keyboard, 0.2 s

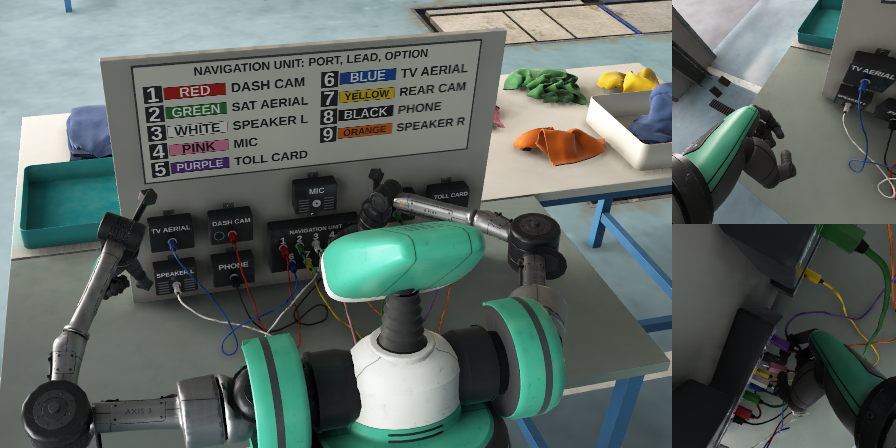R 27 1145 1529, -84 55 6, 55 82 17, 2, tips 17 34 107, 24 55 110, 6 45 63, -10 44 55, -22 42 50. L -349 1023 1244, 36 91 20, 88 -26 -41, 10, tips 17 -29 106, 18 -65 108, 6 -44 74, -10 -40 66, -21 -39 59. Base. Camera 1272, 2 57 82, 100 -3 0

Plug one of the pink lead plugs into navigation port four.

R> a1 r1 w3 x2 thumb 0 2 -2 index 1 -1 -2
